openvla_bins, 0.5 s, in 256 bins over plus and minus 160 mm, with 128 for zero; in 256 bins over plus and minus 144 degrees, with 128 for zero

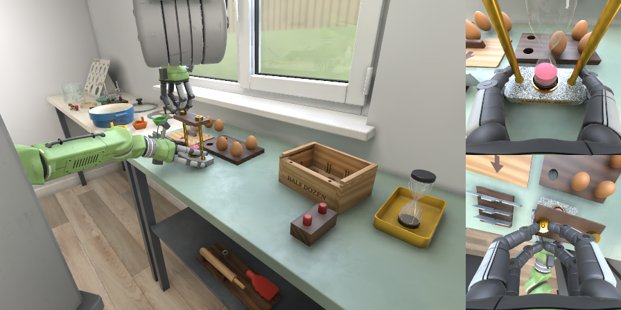R -180 -152 833, 4 90 43, 86 18 -47, 10, tips 18 -12 145, 18 14 145, -18 7 144, -18 -7 144. L -145 -7 872, 68 9 73, 69 28 -67, 102, tips 19 64 149, 18 -55 151, -18 -72 146, -18 80 143. Base. Camera 390, -4 -90 -43

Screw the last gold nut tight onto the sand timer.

123 128 133 129 149 138 0 128 132 127 128 123 126 128 122 126 128 134 126 128 128 128 128 128 128 176 128 128 128 128 128 128 128 128 128 128 128 128 128 128 128
